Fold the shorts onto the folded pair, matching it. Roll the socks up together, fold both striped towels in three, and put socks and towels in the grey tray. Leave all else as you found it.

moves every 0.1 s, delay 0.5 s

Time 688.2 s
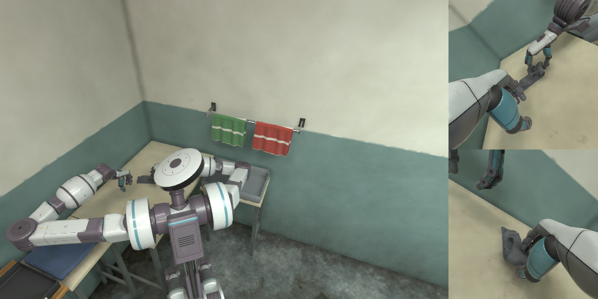C536 R379816592468593516416464542035t522530653i530585655m506585655e532787576 L340794545500600500482500402044t522474653i530410655m506409654e277746420

R500501500501500502500t500504500i500494500m500495500
R500501499501500502500t500504500i500494500m500494500
R500501500501500502500t500504500i500493499m500494499
R500501500501500502500t500504500i500493499m500494499
R500501500501500502500t499505500i500493499m500494499
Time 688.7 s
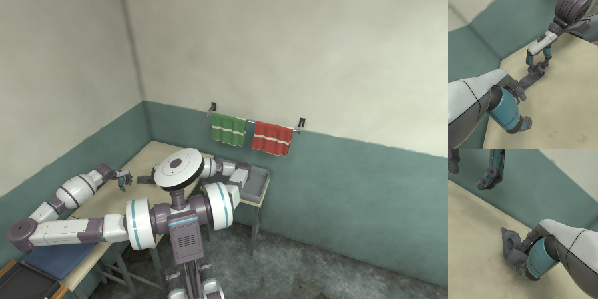C536 R379816592467593516417463541025t522534653i530579655m506578655e533788576 L340794545500600500482500402044t522474653i530410655m506409654e277746420

R500502500501500503500t500505500i500494500m500495500
R500502500501500502500t500506500i500493500m500495500
Rt500502500i500492499m500494500
Ri500497498m500493499
Rt500505499i499495498m500497498
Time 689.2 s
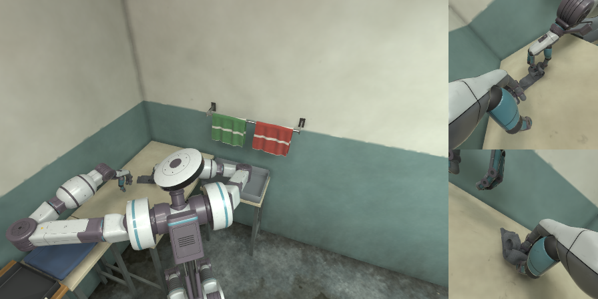C536 R378816592463591518418459541012t522538653i530570655m506570654e535791574 L340794545500600500482500402044t522474653i530410655m506409654e277746420

Rt501515496i499489496m501495497
Rt502523493i499482494m501493496
Rt503529490i499478492m501490495
hold
hold
